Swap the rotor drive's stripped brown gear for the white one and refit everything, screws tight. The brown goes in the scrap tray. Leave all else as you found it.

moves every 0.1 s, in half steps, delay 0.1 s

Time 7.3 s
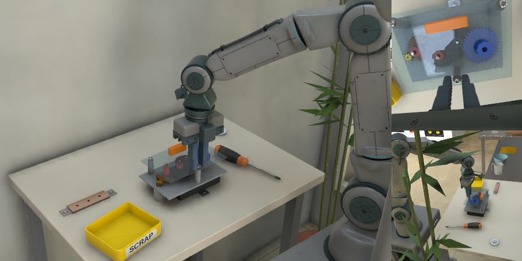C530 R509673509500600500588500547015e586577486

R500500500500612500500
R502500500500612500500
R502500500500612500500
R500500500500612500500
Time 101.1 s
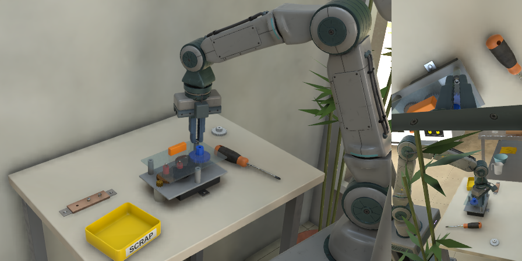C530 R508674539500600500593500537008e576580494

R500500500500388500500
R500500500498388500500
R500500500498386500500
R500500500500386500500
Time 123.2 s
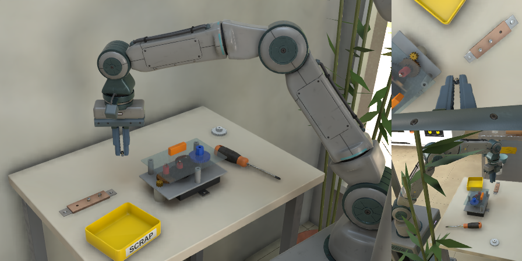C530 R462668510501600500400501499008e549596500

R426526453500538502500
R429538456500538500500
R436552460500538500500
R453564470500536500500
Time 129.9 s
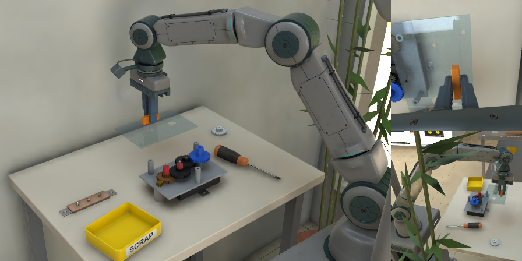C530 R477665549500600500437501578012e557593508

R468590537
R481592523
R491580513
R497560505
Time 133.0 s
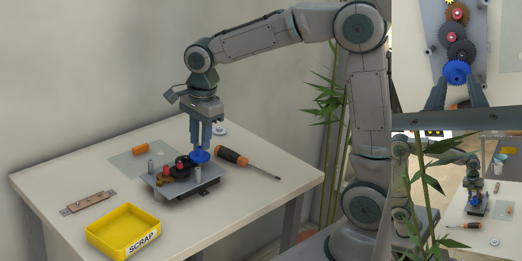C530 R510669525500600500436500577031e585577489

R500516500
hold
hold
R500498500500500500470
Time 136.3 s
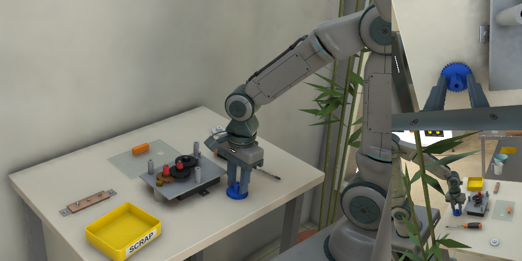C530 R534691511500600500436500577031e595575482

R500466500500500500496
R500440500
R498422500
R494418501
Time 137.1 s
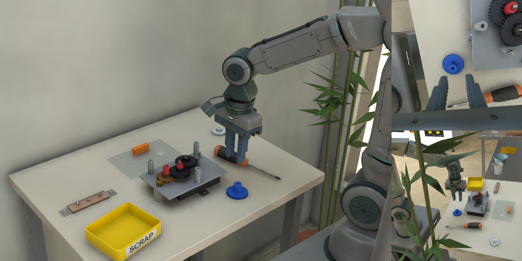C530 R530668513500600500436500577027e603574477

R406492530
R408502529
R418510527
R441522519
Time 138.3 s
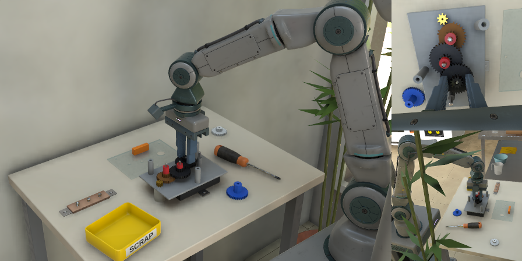C530 R502677522500600500436500577027e577580493

R502500501500500500473
hold
hold
hold
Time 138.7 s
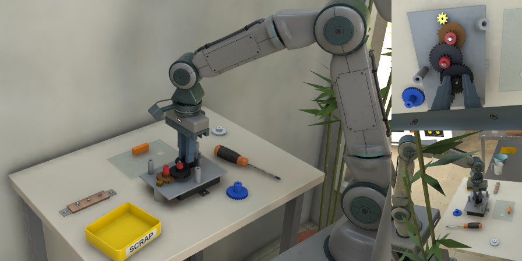C530 R502677522500600500436500577017e577580493

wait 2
R500482500
R500464500
R503448497
R506442490
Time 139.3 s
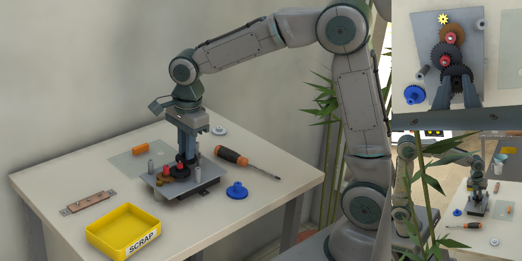C530 R502673522500600500436500577017e578579492

R522452474
R538472455
R556494434
R565508424
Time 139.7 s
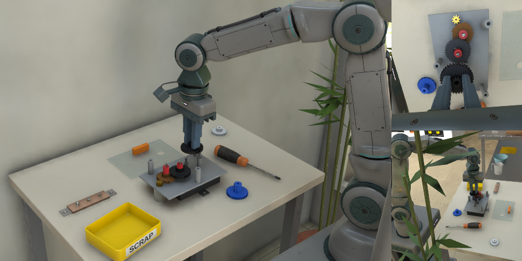C530 R506664516500600500436500577017e586577487

R564526428
R555544439
R535568460
R519584479
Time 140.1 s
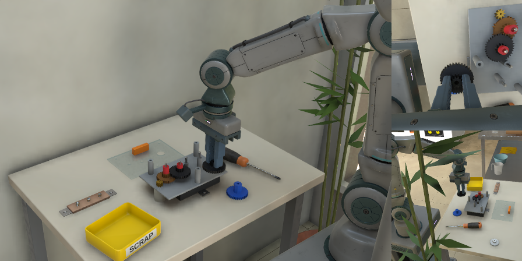C530 R519669501500600500436500577017e598575479

R506590492
R501586498
R500562500
R500536500
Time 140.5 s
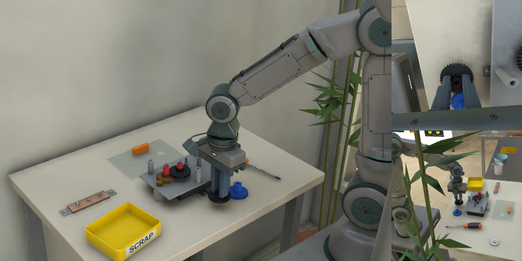C530 R522687498500600500436500577017e591575482

R500514500
R500504500500500500511
hold
hold
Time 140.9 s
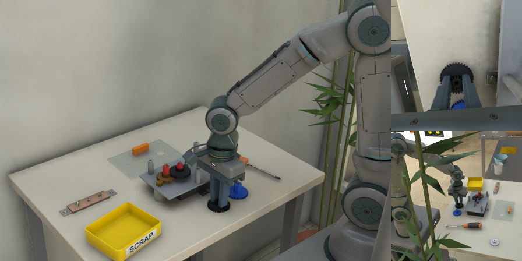C530 R522692498500600500436500577027e588576484

hold
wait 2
R500484500500500500497
R500464500
R502436500
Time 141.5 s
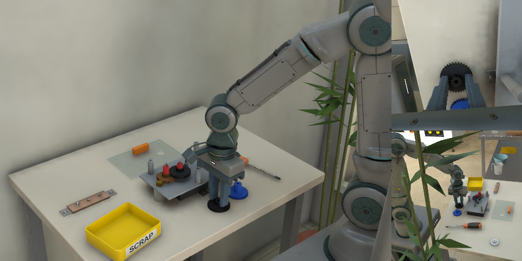C530 R522690498500600500436500577025e589576483

R499416502
R487416507
R473428517
R449448534
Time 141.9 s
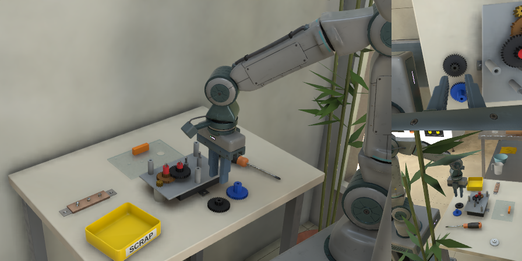C530 R520673500500600500436500577025e597575479

R429464547
R419480553
R422492551
R441512537
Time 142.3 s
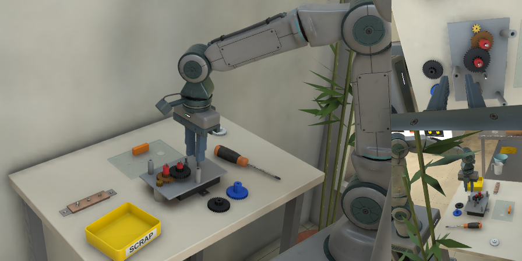C530 R505666509500600500436501577025e587576485

R463528524
R484536510
R495536503
R500532500
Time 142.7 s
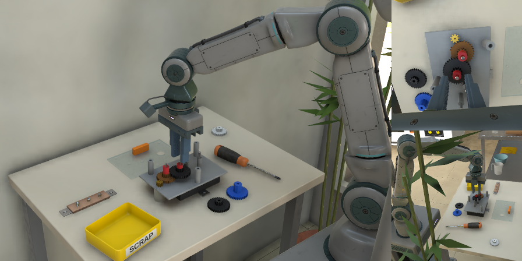C530 R498672514500600500436501577025e577579491

R500526500
hold
R500504500
hold
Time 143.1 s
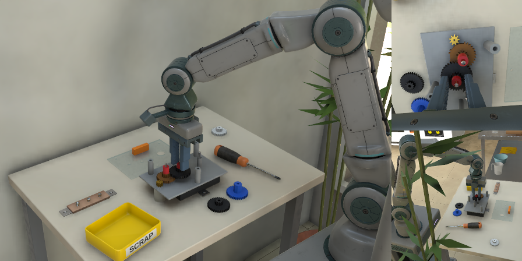C530 R498677514500600500436500577025e575580492

R502500500500500500476
hold
hold
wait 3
R500482500
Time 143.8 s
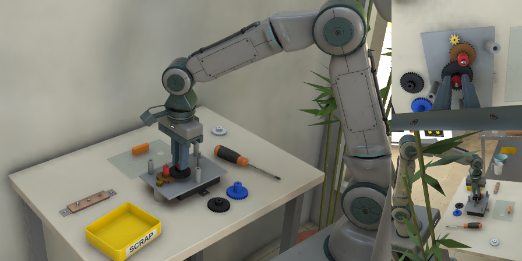C530 R498677514500600500436500577015e576580492

R500466500
R500452494
R499452482
R497464453
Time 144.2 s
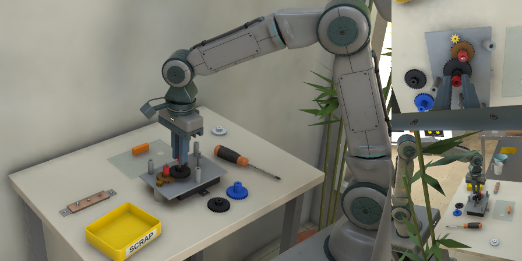C530 R498671513500600500436500577015e578579491

R494482425
R490498403
R491508397
R492526403500500500500
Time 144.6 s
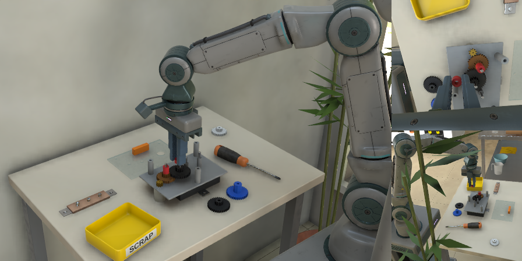C530 R497666499500600500436500577015e580578486

R494544417
R496566443
R497582470
R499590488
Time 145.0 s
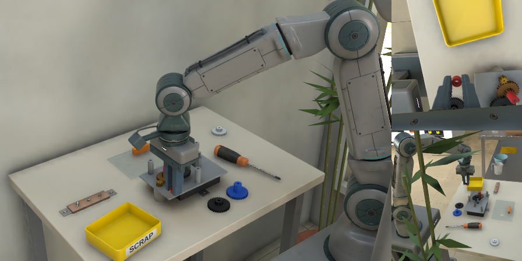C530 R495675481500600500436500577015e576579484

R499586496500500500500e457516502
R500562500
R500538502
hold
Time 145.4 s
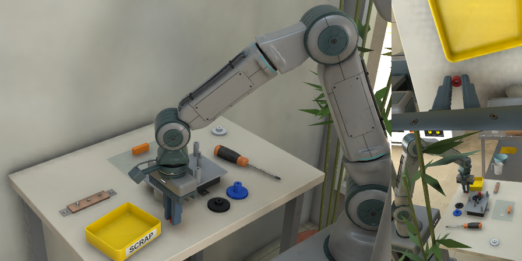C530 R495692479500600500436500577015e567582485

R500504502500500500511
R500500500
hold
hold
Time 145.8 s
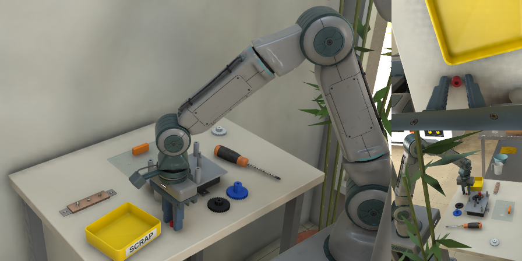C530 R495694480500600500436500577026e566583485

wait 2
R500484500
R500462500
R502432501
R501410506
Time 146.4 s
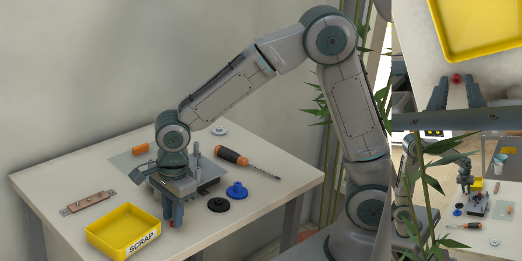C530 R495691480500600500436500577026e568582485

R502402518
R504406532
R506426556
R507448577
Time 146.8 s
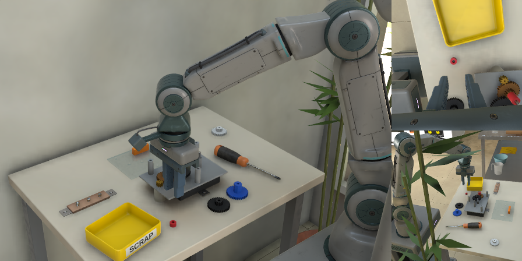C530 R495671483500600500436500577026e578578483

R507470595
R507488601
R509508593500500500500
R506522573
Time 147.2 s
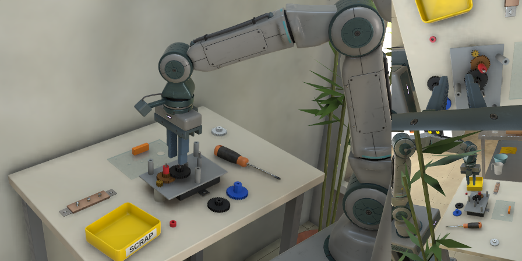C530 R497663502500600500436500577026e580578486

R503536547
R501544522
R500550508
R500548502
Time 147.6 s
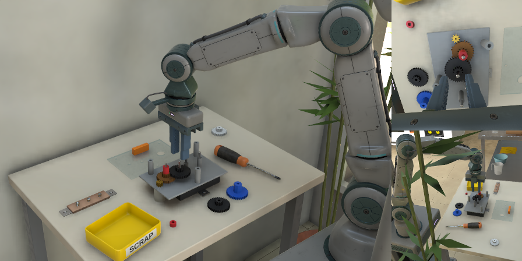C530 R498670513500600500436500577026e578579490

R500538500
R500528500
R500514500
hold
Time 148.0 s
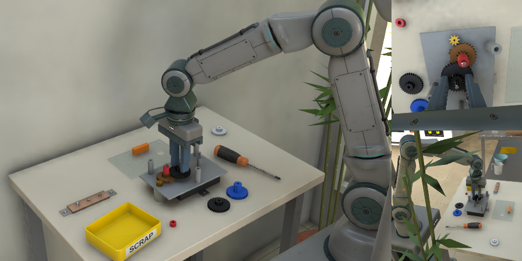C530 R498679514500600500436500577026e575580492

hold
R502500500500500500474
hold
hold
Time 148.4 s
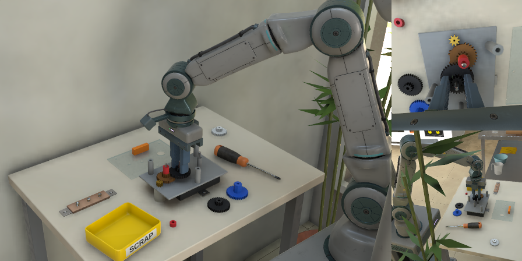C530 R498679514500600500436500577017e574580492

hold
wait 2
R500482500
R500464500
R500442498
